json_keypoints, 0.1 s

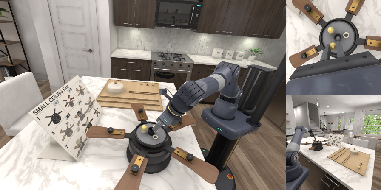R 719 124 207, 24 -39 -89, -84 -54 0, 21. Base. Camera 1001 517 614, -40 -78 -47, -90 42 7
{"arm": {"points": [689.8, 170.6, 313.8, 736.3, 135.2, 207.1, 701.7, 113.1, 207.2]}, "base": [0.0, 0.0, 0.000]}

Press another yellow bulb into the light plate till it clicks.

{"arm": {"points": [689.8, 170.4, 313.7, 732.2, 132.3, 206.9, 705.9, 115.6, 207.0]}, "base": [0.1, 0.2, 0.000]}
